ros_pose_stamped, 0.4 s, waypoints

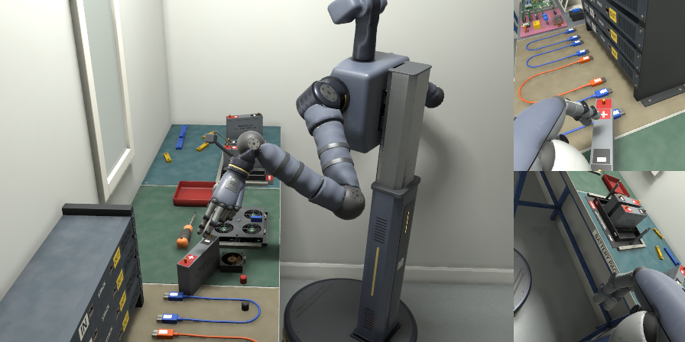R 272 -329 151, 0 0 -100, 27 96 0, 60, tips 15 10 124, 24 84 125, 6 85 125, -10 40 66, -21 39 60. L 104 680 154, 42 22 -88, 56 -83 6, 96, tips 15 12 123, 24 -105 124, 6 -106 125, -10 -40 66, -21 -39 60. Base. Camera -726 1514 874, 56 -70 -45, -78 -63 0
right_pose: {position: {x: 0.2716, y: -0.3294, z: 0.1508}, orientation: {x: 0.134, y: 0.991, z: 0.001, w: 0.001}}
right_gripper: {position: 0.0598}
right_thumb: {thumb_x: 0.0150, thumb_y: 0.0097, thumb_z: 0.1244}
right_index: {index_x: 0.0235, index_y: 0.0844, index_z: 0.1253}
right_middle: {middle_x: 0.0063, middle_y: 0.0847, middle_z: 0.1252}
right_ring: {ring_x: -0.0099, ring_y: 0.0401, ring_z: 0.0665}
right_little: {little_x: -0.0215, little_y: 0.0393, little_z: 0.0598}
left_pose: {position: {x: 0.1038, y: 0.6802, z: 0.1541}, orientation: {x: -0.924, y: -0.292, z: -0.242, w: 0.042}}
left_gripper: {position: 0.0960}
left_thumb: {thumb_x: 0.0154, thumb_y: 0.0119, thumb_z: 0.1230}
left_index: {index_x: 0.0238, index_y: -0.1054, index_z: 0.1243}
left_middle: {middle_x: 0.0063, middle_y: -0.1063, middle_z: 0.1251}
left_ring: {ring_x: -0.0096, ring_y: -0.0397, ring_z: 0.0658}
left_little: {little_x: -0.0214, little_y: -0.0388, little_z: 0.0599}
base: {forward: 0.0000, left: 0.0000, turn_left: 0.000}

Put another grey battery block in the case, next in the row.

right_pose: {position: {x: 0.2717, y: -0.3295, z: 0.1508}, orientation: {x: 0.134, y: 0.991, z: 0.001, w: 0.001}}
right_gripper: {position: 0.0601}
right_thumb: {thumb_x: 0.0151, thumb_y: 0.0094, thumb_z: 0.1244}
right_index: {index_x: 0.0235, index_y: 0.0846, index_z: 0.1253}
right_middle: {middle_x: 0.0062, middle_y: 0.0842, middle_z: 0.1253}
right_ring: {ring_x: -0.0101, ring_y: 0.0406, ring_z: 0.0659}
right_little: {little_x: -0.0210, little_y: 0.0392, little_z: 0.0591}
left_pose: {position: {x: 0.1019, y: 0.6851, z: 0.1536}, orientation: {x: -0.948, y: -0.223, z: -0.226, w: 0.021}}
left_gripper: {position: 0.0694}
left_thumb: {thumb_x: 0.0150, thumb_y: -0.0070, thumb_z: 0.1244}
left_index: {index_x: 0.0238, index_y: -0.0868, index_z: 0.1254}
left_middle: {middle_x: 0.0063, middle_y: -0.0903, middle_z: 0.1251}
left_ring: {ring_x: -0.0096, ring_y: -0.0397, ring_z: 0.0659}
left_little: {little_x: -0.0213, little_y: -0.0388, little_z: 0.0600}
